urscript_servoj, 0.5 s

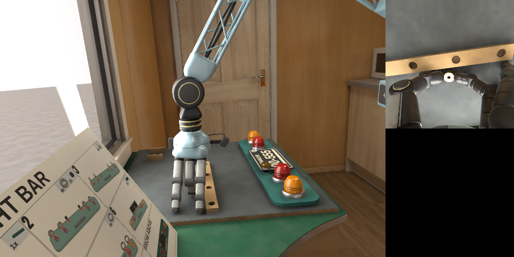R joints -10 49 5 99 -6 32 -74, 728 169 16, 1 2 -100, -5 100 2, 20, tips 0 -24 157, 30 116 164, 0 19 159, -30 116 165. Torso joints 592. Base. Camera 550 847 381, 24 -94 -26, -97 -22 -9
servoj([-0.1715, 0.8540, 0.0945, 1.7274, -0.1024, 0.5545, -1.2988])
rq_move(222)
set_thumb([0.000, -0.024, 0.157])
set_index([0.030, 0.116, 0.164])
set_middle([0.000, 0.019, 0.159])
set_ring([-0.030, 0.116, 0.165])
set_torso([0.592])
set_base([0.000, 0.000, 0.0000])

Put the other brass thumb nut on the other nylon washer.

servoj([-0.1795, 0.7943, 0.0741, 1.7580, -0.0921, 0.5838, -1.2506])
rq_move(248)
set_thumb([0.000, -0.020, 0.156])
set_index([0.030, 0.101, 0.173])
set_middle([0.000, 0.013, 0.158])
set_ring([-0.030, 0.108, 0.170])
